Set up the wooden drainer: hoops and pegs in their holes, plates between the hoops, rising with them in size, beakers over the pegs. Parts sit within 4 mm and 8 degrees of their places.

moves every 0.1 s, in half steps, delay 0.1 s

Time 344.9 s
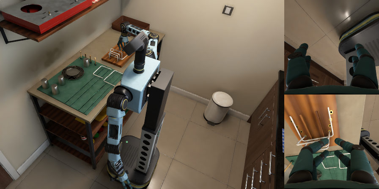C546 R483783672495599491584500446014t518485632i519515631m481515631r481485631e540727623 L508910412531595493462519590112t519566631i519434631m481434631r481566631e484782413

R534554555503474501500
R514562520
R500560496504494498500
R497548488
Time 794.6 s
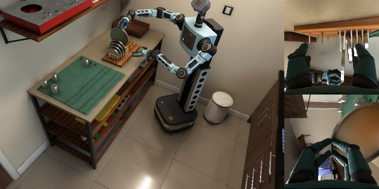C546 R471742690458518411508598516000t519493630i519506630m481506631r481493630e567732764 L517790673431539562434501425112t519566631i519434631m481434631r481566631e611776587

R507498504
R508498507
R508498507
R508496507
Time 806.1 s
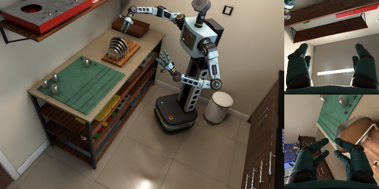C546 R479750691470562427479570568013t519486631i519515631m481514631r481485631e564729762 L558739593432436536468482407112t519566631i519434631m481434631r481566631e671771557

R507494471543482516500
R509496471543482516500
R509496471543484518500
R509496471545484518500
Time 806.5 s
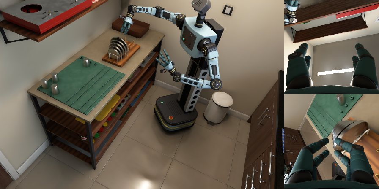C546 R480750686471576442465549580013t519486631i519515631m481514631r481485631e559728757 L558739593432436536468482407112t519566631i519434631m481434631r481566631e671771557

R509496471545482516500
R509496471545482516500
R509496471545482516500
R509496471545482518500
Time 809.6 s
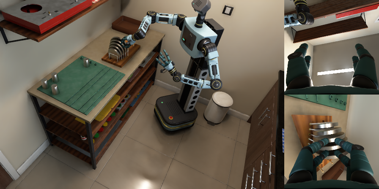C546 R482767666436571531436429530013t519486631i519515631m481514631r481485631e542725721 L558739592432436536468482407112t519566631i519434631m481434631r481566631e671771557

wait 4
R497504503
R490512505
R485518508
R484520512498500499500
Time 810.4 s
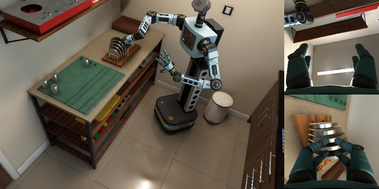C546 R481769666436571531436429530013t519486631i519515631m481514631r481485631e542726721 L558739592432436536468482407112t519566631i519434631m481434631r481566631e671771557

R491514514
R500506515
R504502514
R506500514 L504498501
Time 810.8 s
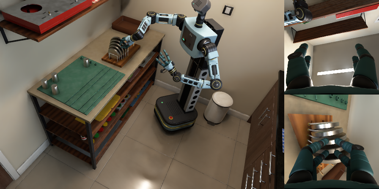C546 R480771668436571530436430531013t519486631i519515631m481514631r481485631e542726723 L558739593432436536468482407112t519566631i519434631m481434631r481566631e671771557

R508498515
R508498515
R508498515
R507498517
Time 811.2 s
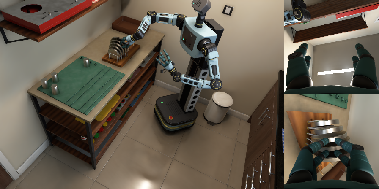C546 R481771670436571530436430531013t519486631i519515631m481514631r481485631e543726726 L558739592432436536468482407112t519566631i519434631m481434631r481566631e671771557

R508498515
R508498515
R508500515
R508500513
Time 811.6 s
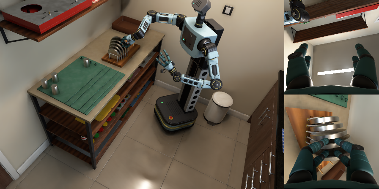C546 R481771672436571530436430531013t519486631i519515631m481514631r481485631e543726728 L558739592432436536468482407112t519566631i519434631m481434631r481566631e671771557

R507500511
R506498508
R504498508
R505498506
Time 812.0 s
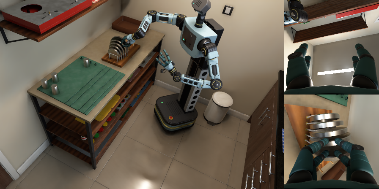C546 R482771674436571530436430531013t519486631i519515631m481514631r481485631e544726729 L558739592432436536468482407112t519566631i519434631m481434631r481566631e671771557

R505498506
R505498506
R505498506
R505500506
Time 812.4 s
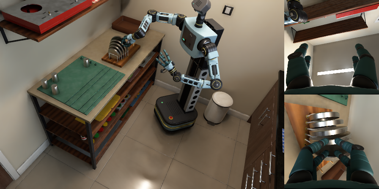C546 R483771675436571530436430531013t519486631i519515631m481514631r481485631e544726730 L558739592432436536468482407112t519566631i519434631m481434631r481566631e671771557

R505500506
R504500508
R503498505
hold
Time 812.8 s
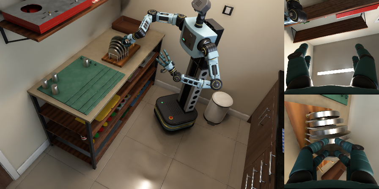C546 R483771676436571530436430531013t519486631i519515631m481514631r481485631e544726731 L558739592432436536468482407112t519566631i519434631m481434631r481566631e671771557

hold
R501498498
hold
R501500498
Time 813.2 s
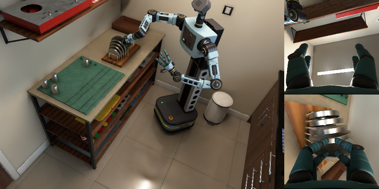C546 R483771675436571530436430531013t519486631i519515631m481514631r481485631e544726731 L558739592432436536468482407112t519566631i519434631m481434631r481566631e671771557

R501500498
R501500498
R501498498
R501498496
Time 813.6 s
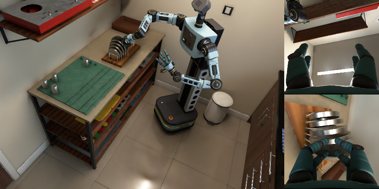C546 R483771675436571530436430531013t519486631i519515631m481514631r481485631e544726730 L558739592432436536468482407112t519566631i519434631m481434631r481566631e671771557

R501498496
R501498496
R499498497
R499498497
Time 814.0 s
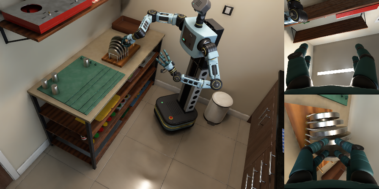C546 R482771674436571530436430531013t519486631i519515631m481514631r481485631e544726730 L558739592432436536468482407112t519566631i519434631m481434631r481566631e671771557

hold
R501500498
hold
hold
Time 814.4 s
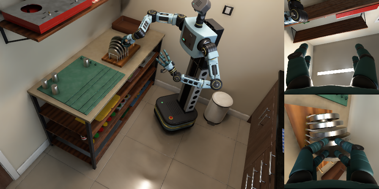C546 R482771674436571530436430531013t519486631i519515631m481514631r481485631e543726729 L558739592432436536468482407112t519566631i519434631m481434631r481566631e671771557

R502498501
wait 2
R498500487
R493500470
R489502457502498501500
R486502451
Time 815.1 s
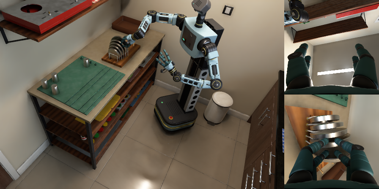C546 R481771671436571530436430531013t519486631i519515631m481514631r481485631e542726725 L558739593432436536468482407112t519566631i519434631m481434631r481566631e671771557

R486504451
R484506457
R483510474500500500500
R483516493
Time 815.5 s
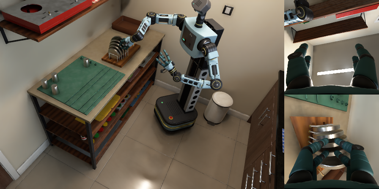C546 R478772663436571531436429530013t519486631i519515631m481514631r481485631e541727717 L558739592432436536468482407112t519566631i519434631m481434631r481566631e671771557

R486516504
R492514512
R498508514
R503504516
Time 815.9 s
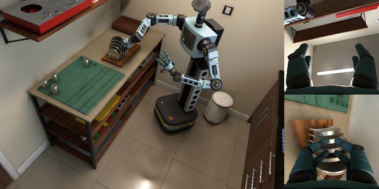C546 R476775663436571531436429530013t519486631i519515631m481514631r481485631e541728717 L558739592432436536468482407112t519566631i519434631m481434631r481566631e671771557

R507500517
R508498515
R507498517
R508500515
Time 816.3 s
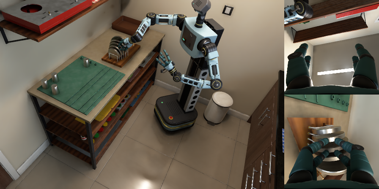C546 R477775666436571530436429530013t519486631i519515631m481514631r481485631e542728719 L559739592432436536468482407112t519566631i519434631m481434631r481566631e671771557

R508500515
R508500515
R508498515
R506498514
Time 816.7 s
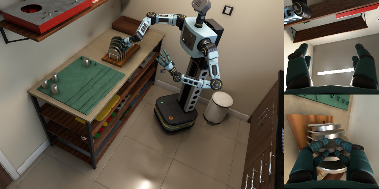C546 R478775668436571531436429530013t519486631i519515631m481514631r481485631e542728722 L558739592432436536468482407112t519566631i519434631m481434631r481566631e671771557

R505498510
R506500508
R504500508
R504500508
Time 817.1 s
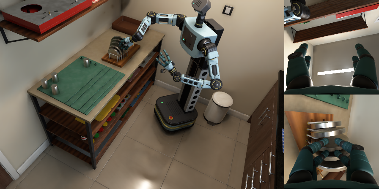C546 R478775670436571530436429530013t519486631i519515631m481514631r481485631e542728723 L558739592432436536468482407112t519566631i519434631m481434631r481566631e671771557

R505498506
R505498506
R505498506
R505498506
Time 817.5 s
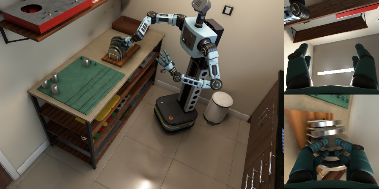C546 R479775670436571531436429530013t519486631i519515631m481514631r481485631e542728724 L558739592432436536468482407112t519566631i519434631m481434631r481566631e671771557

R505500506
R504500508
hold
hold
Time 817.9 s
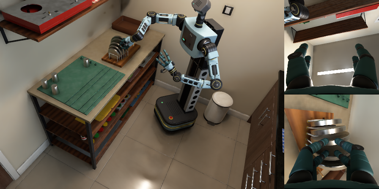C546 R479775671436571530436429530013t519486631i519515631m481514631r481485631e543728725 L558739592432436536468482407112t519566631i519434631m481434631r481566631e671771557

R502498501
R501498498
hold
R501498498
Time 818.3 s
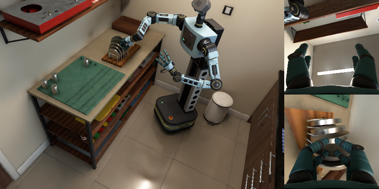C546 R479775671436571531436429530013t519486631i519515631m481514631r481485631e543728725 L558739592432436536468482407112t519566631i519434631m481434631r481566631e671771557

R501498498
R501498498
R501500498
R501500498
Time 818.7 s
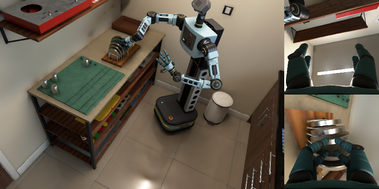C546 R479775670436571531436429530013t519486631i519515631m481514631r481485631e542728724 L558739592432436536468482407112t519566631i519434631m481434631r481566631e671771557

R501500498
R499498496
hold
R501498496
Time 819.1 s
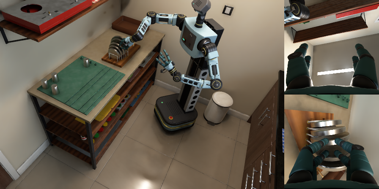C546 R478775670436571531436429530013t519486631i519515631m481514631r481485631e542728723 L558739592432436536468482407112t519566631i519434631m481434631r481566631e671771557

R501498498
R501498498
hold
hold
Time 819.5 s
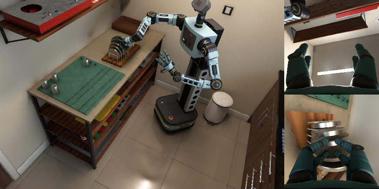C546 R478775669436571531436429530013t519486631i519515631m481514631r481485631e542728723 L558739592432436536468482407112t519566631i519434631m481434631r481566631e671771557

hold
R498500487
R492502472
R489504461
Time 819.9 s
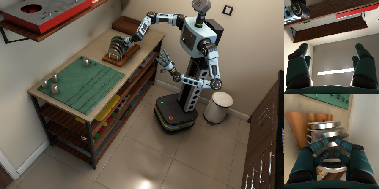C546 R478775667436571531436429530013t519486631i519515631m481514631r481485631e542728721 L559739593432436536468482407112t519566631i519434631m481434631r481566631e671771557

R487504454
R486504451499500502500
R487504456
R486508472
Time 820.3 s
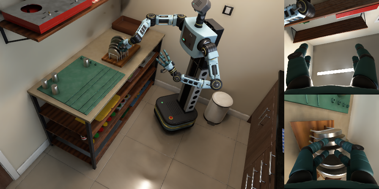C546 R474776659436571531436429530013t519486631i519515631m481514631r481485631e541728712 L558739592432436536468482407112t519566631i519434631m481434631r481566631e671771557

R485512489
R485516501
R487514508
R494510513
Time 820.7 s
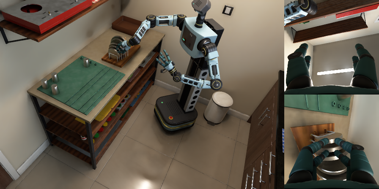C546 R472779658436571531436429530013t519486631i519515631m481514631r481485631e541729710 L558739592432436536468482407112t519566631i519434631m481434631r481566631e671771557

R500504515
R505500516
R508500515
R508500515
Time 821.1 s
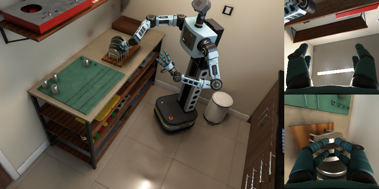C546 R472779661436570530436429530013t519486631i519515631m481514631r481485631e541730712 L559739592432436536468482407112t519566631i519434631m481434631r481566631e671771557

R508500515
R507500517
R506500514
R506500514
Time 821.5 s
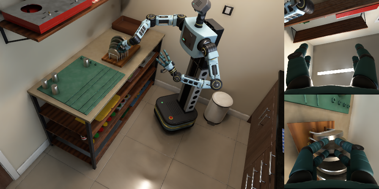C546 R473779663436570530436429530013t519486631i519515631m481514631r481486631e541730714 L559739592432436536468482407112t519566631i519434631m481434631r481566631e671771557

R505500512
R505500510
R503500509
R503500509
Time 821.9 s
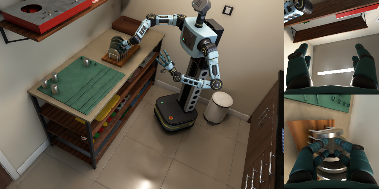C546 R474779664436570530436429530013t519486631i519515631m481514631r481486631e541729716 L559739592432436536468482407112t519566631i519434631m481434631r481566631e671771557

hold
R502500507
R502500507
R504500508
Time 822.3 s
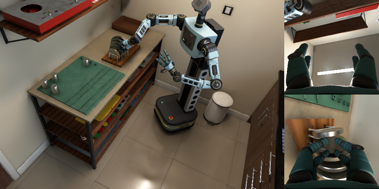C546 R474779665436571531436429530013t519486631i519515631m481514631r481486631e542729717 L559739592432436536468482407112t519566631i519434631m481434631r481566631e671771557

R504500508r500499501
R502500507
R502500507
Rr500498501
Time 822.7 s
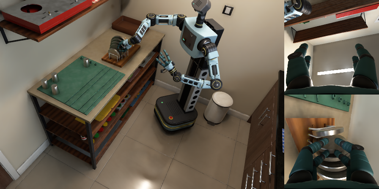C546 R475779665436571531436429530013t519486631i519515631m481514631r481486631e542729718 L559739592432436536468482407112t519566631i519434631m481434631r481566631e671771557

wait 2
R499500502
hold
R498500499r500497501
R498500499
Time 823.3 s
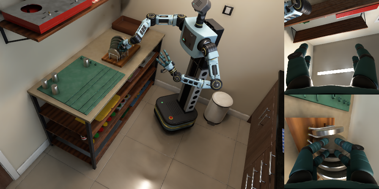C546 R475779666436571531436429530013t519486631i519515631m481514631r481486631e542729718 L559739592432436536468482407112t519566631i519434631m481434631r481566631e671771557

R499500497
hold
R499500497
hold
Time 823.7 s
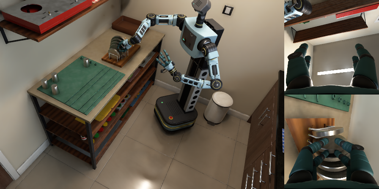C546 R475779665436571531436429530013t519486631i519515631m481514631r481485631e542729717 L559739592432436536468482407112t519566631i519434631m481434631r481566631e671771557

R498500499
R498500499
R498500499
R499500497r500498500
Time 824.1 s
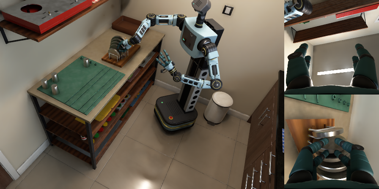C546 R474779664436571531436429530013t519486631i519515631m481514631r481485631e541729716 L559739592432436536468482407112t519566631i519434631m481434631r481566631e671771557

hold
hold
hold
hold
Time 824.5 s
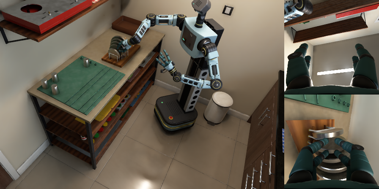C546 R474779664436571531436429530013t519486631i519515631m481514631r481485631e541729716 L558739592432436536468482407112t519566631i519434631m481434631r481566631e671771557

R495502488r500499501
R492502472
R488504458r500500501
R487504454
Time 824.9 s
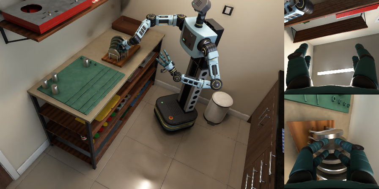C546 R473779661436571531436429530013t519486631i519515631m481514631r481484631e541730712 L559739593432436536468482407112t519566631i519434631m481434631r481566631e671771557

R487504456r500501500
R487506462
R484510478
R483516495
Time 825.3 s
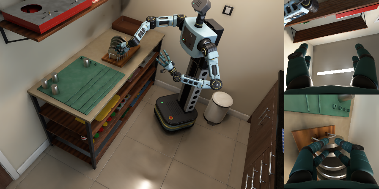C546 R470780654436571531436429530013t519486631i519515631m481514631r481485632e542730703 L558739592432436536468482407112t519566631i519434631m481434631r481566631e671771557

R487516508
R492512512
R500506515
R504502514
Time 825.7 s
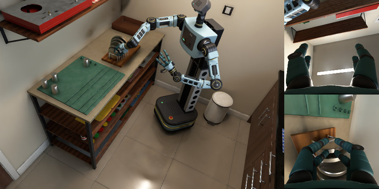C546 R468783655436571531436429530013t519486631i519515631m481514631r481485632e542731703 L558739592432436536468482407112t519566631i519434631m481434631r481566631e671771557

R505500516
R507500517
R507500517
R507500517r500500499
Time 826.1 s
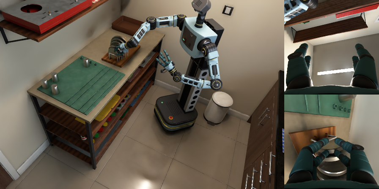C546 R469783657436570530436429530013t519486631i519515631m481514631r481485631e542731706 L559739592432436536468482407112t519566631i519434631m481434631r481566631e671771557

R506500514
R507498513
R505498510
R503498509
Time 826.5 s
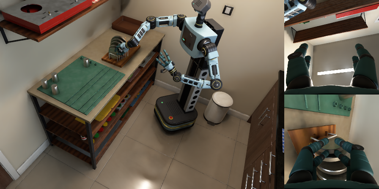C546 R470783659436570530436429530013t519486631i519515631m481514631r481485630e542731708 L558739592432436536468482407112t519566631i519434631m481434631r481566631e671771557

R504498508
R504500508r500500501
R504500508
R504500508
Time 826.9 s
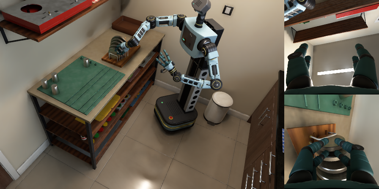C546 R470783660436570530436429530013t519486631i519515631m481514631r481485631e542731710 L559739592432436536468482407112t519566631i519434631m481434631r481566631e671771557

R504500508
hold
R502500507
R502500507
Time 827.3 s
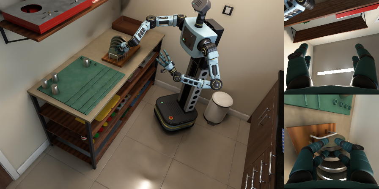C546 R470783660436570531436429530013t519486631i519515631m481514631r481486631e541731710 L559739592432436536468482407112t519566631i519434631m481434631r481566631e671771557

hold
hold
hold
R500500500r500499500
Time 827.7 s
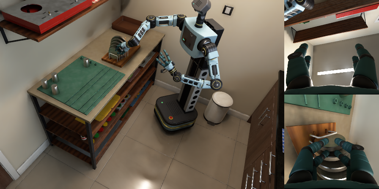C546 R471783661436571531436429530013t519486631i519515631m481514631r481486631e541731711 L559739592432436536468482407112t519566631i519434631m481434631r481566631e671771557

hold
R501500498
R501498498
hold
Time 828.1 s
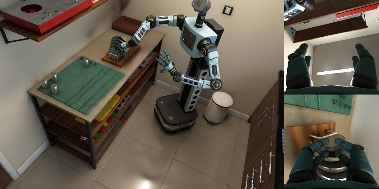C546 R470783660436571531436429530013t519486631i519515631m481514631r481485631e541731710 L558739592432436536468482407112t519566631i519434631m481434631r481566631e671771557

R498498499
hold
R499500497
hold
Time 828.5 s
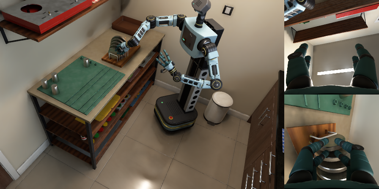C546 R470783660436571531436429530013t519486631i519515631m481514631r481485631e541731710 L559739592432436536468482407112t519566631i519434631m481434631r481566631e671771557

R501500498
R501498498
R501498498
R501498498
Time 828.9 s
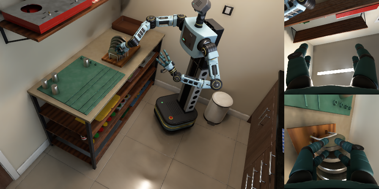C546 R470783659436571531436429530013t519486631i519515631m481514631r481485631e542731709 L558739592432436536468482407112t519566631i519434631m481434631r481566631e671771557

hold
hold
hold
R496500486
R493502470498500499500
